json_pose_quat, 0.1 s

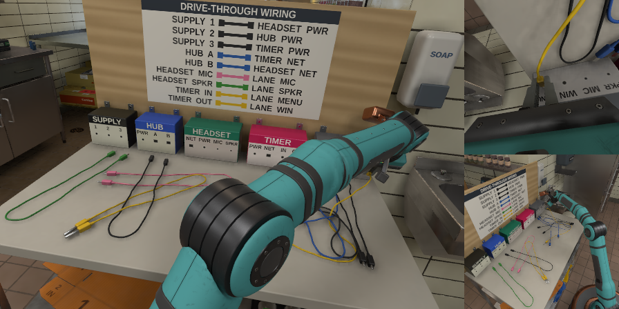R 704 -769 53, 56 -15 -81, 27 96 0, 12. Base. Camera -28 -227 490, 88 -14 -46, -12 -99 6
{"arm": {"position": [0.704, -0.769, 0.053], "rotation": [0.302, 0.130, 0.943, -0.040], "gripper": 0.012}, "base": [0.000, 0.000, 0.000]}

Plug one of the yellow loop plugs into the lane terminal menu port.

{"arm": {"position": [0.711, -0.771, 0.053], "rotation": [0.304, 0.130, 0.943, -0.041], "gripper": 0.000}}
